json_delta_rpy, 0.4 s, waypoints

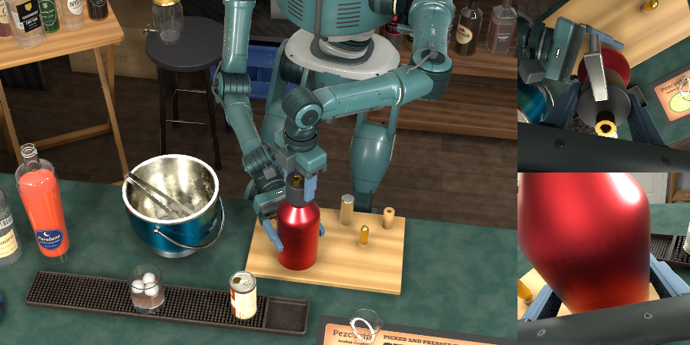R 587 110 83, 66 71 -26, 73 -68 0, 90. L 581 104 234, 0 0 -100, 54 84 0, 55. Base. Camera 1748 482 1467, -67 -27 -70, -36 93 -1

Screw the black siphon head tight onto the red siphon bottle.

{"right": {"position": {"x": 0.4, "y": -0.5, "z": -0.2}, "rotation": {"roll": -0.2, "pitch": 0.8, "yaw": -0.2}, "grip": 0.77}, "left": {"position": {"x": 0.1, "y": 0.3, "z": -1.0}, "rotation": {"roll": -0.1, "pitch": 0.0, "yaw": 0.1}, "grip": 0.62}, "base": {"forward": -0.2, "left": 0.3, "turn_left": 0.0}}
